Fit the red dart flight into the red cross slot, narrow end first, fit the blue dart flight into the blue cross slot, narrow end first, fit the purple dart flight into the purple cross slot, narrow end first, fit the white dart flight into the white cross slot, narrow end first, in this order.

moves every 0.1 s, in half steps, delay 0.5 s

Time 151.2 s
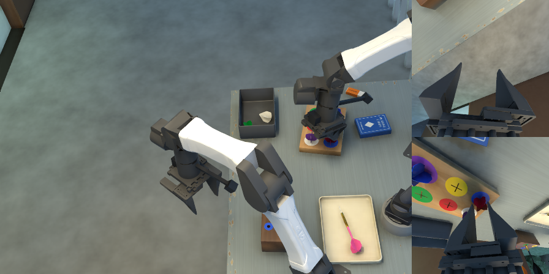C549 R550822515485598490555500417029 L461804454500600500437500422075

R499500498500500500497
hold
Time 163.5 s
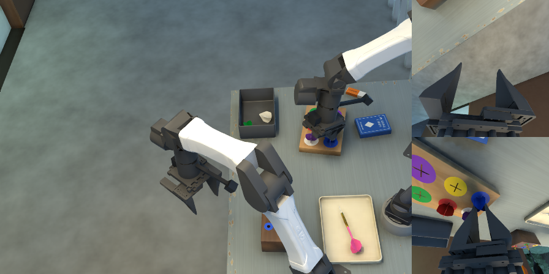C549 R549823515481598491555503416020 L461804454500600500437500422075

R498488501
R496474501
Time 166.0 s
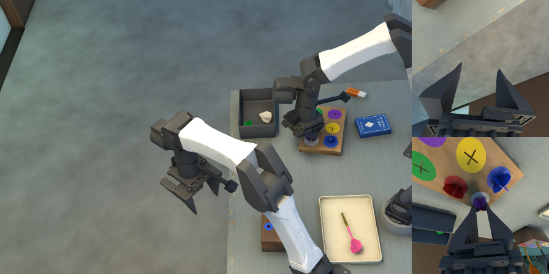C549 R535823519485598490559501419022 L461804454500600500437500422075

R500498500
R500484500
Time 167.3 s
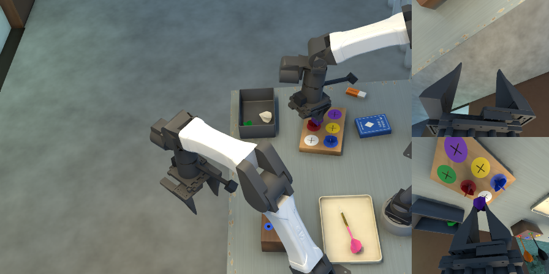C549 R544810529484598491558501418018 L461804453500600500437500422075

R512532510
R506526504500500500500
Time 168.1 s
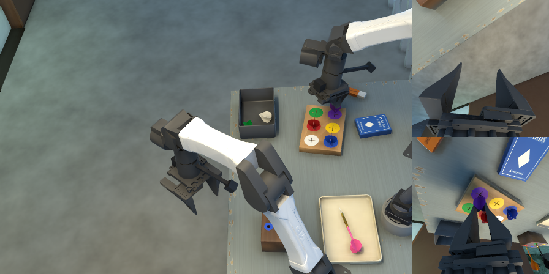C549 R556819542484598491555501417018 L461804454500600500437500422075

hold
hold
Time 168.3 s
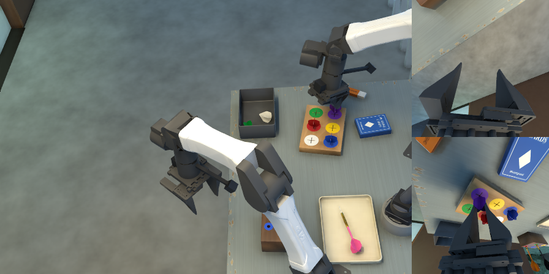C549 R557819542484598491555501417018 L461804454500600500437500422075

hold
R498502501
R498504501500498500500
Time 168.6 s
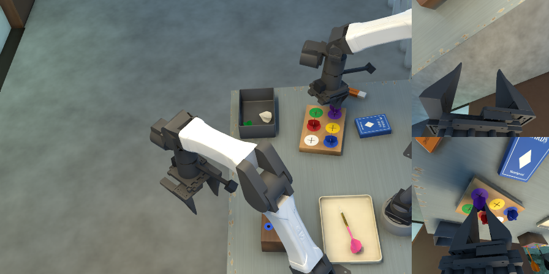C549 R556820542484598491555501417018 L461804454500600500437500422075

R498508501
R498510501
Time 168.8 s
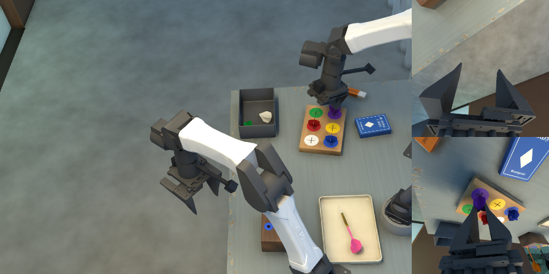C549 R556820542484598491555501416018 L461804454500600500437500422075

R498510501
hold
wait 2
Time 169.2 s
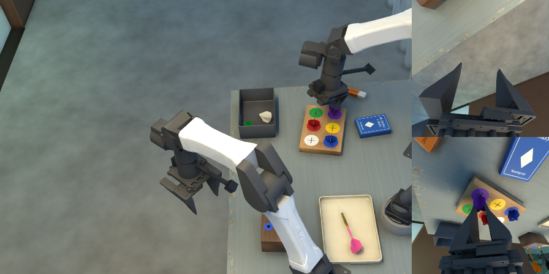C549 R556820542484598491555501417018 L461804454500600500437500422075

R500506500501500502500
R500510500501500504500
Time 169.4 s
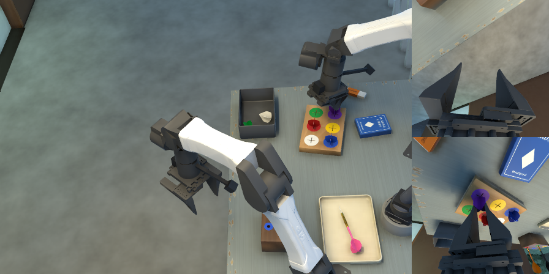C549 R556821542485598491555501417018 L461804454500600500437500422075

R500512500502498506500
R500510500500498506512
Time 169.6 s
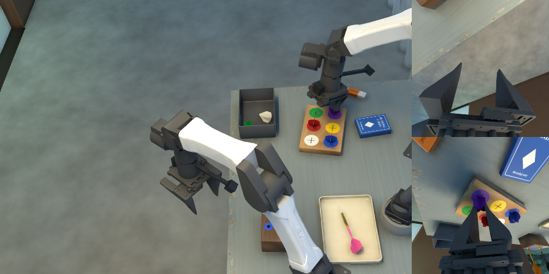C549 R556822542485598491555501417018 L461804454500600500437500422075

R500508500
R500504500501500502500
hold
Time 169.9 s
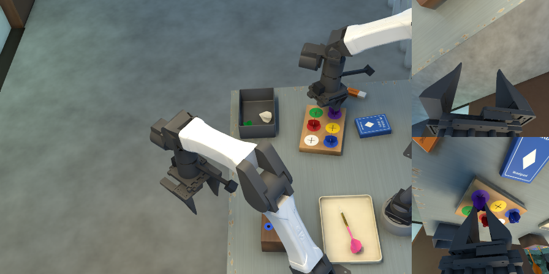C549 R556822543484598491555501417018 L461804454500600500437500422075

hold
hold
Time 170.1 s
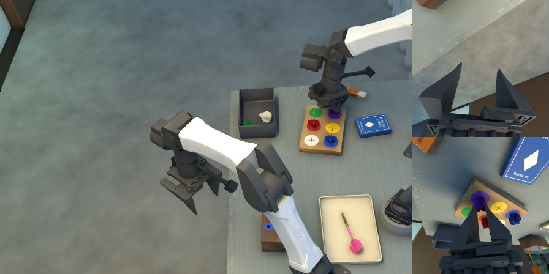C549 R556824543482598492556503417018 L461804454500600500437500422075

hold
R498498501 L501500502500502500497
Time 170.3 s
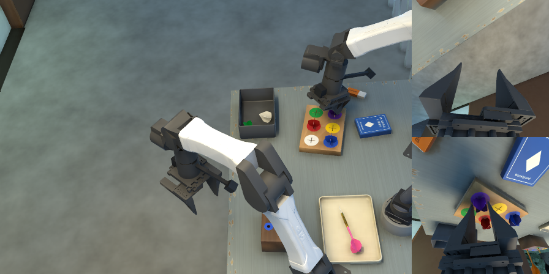C549 R556824542481598491556503417030 L461804454500600500437500422075

R498484501 L508496505499508504500
R497470499 L517492511498518511496
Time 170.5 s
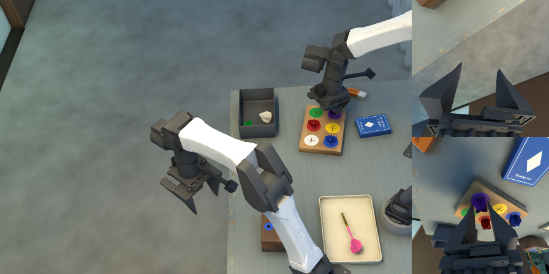C549 R556824543481598492556504417030 L461804454500600500437500422075

R487452500500506500500 L524488519495528517500
R474444503502512499500 L530484523495534521496
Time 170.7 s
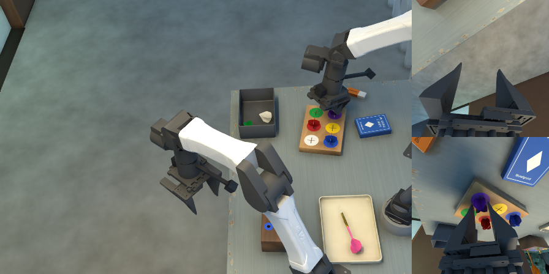C549 R556824543481598492556504417030 L461804454500600500437500422075

R451452505504522499500 L530482525496536523500
R432468506503532497500 L533480526496538525495
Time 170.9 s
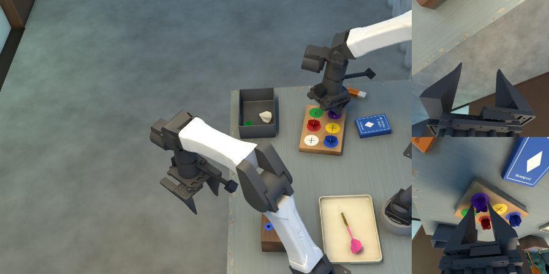C549 R556824542481598492556504417030 L462804454500600500437500423072

R416484509504538499500 L536482529496538525500
R412494510506540498503 L536482529498538524496
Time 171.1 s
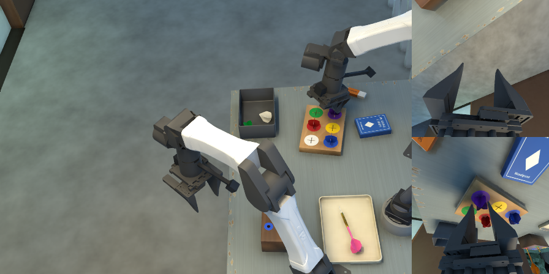C549 R556822542481598492556504417030 L463804455497600500433498425068

R414500508506540500500 L537482531498538524500
R414502508504540501500 L537480531498538524495
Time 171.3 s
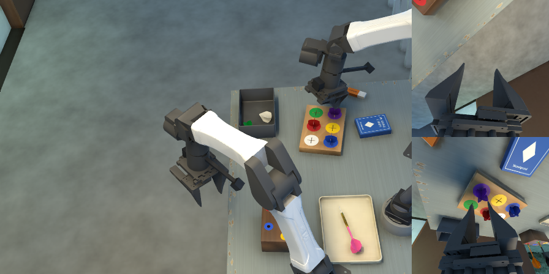C549 R554816543481598493553504415030 L466803457491600499426492433064

R416502509505540502500 L539482531499538526500
R414502510505540502500 L539480531499538526495
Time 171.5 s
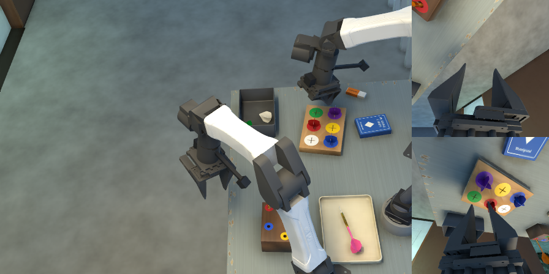C549 R546813544481598496542505409030 L469800460481598500418484445059

R414502510505540502500 L539480533499536528500
R414502508504540505500 L539478533501536527495
